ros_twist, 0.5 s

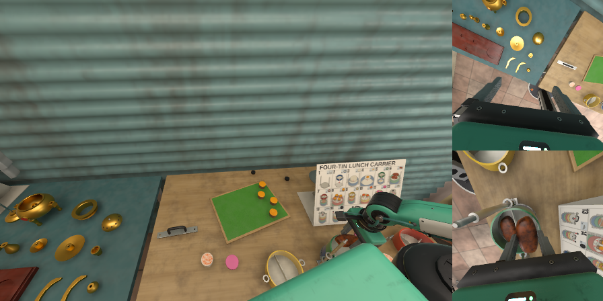R 223 -537 149, 1 0 -100, 96 -30 1, 42. L 548 403 501, 0 0 -100, 0 -100 0, 110. Base. Head -20 40. Camera 132 -29 788, 72 -26 -64, -34 -94 0

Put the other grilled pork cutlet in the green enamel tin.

right_twist: {linear: {x: -0.009, y: -0.003, z: 0.001}, angular: {x: 0.00, y: 0.01, z: 0.07}}
right_gripper: {position: 0.038}
left_twist: {linear: {x: 0.000, y: 0.000, z: 0.000}, angular: {x: 0.00, y: 0.00, z: 0.00}}
left_gripper: {position: 0.110}
cmd_vel: {linear: {x: 0.000, y: 0.000}, angular: {z: 0.000}}
head: {pan: 0.00, tilt: 0.00}
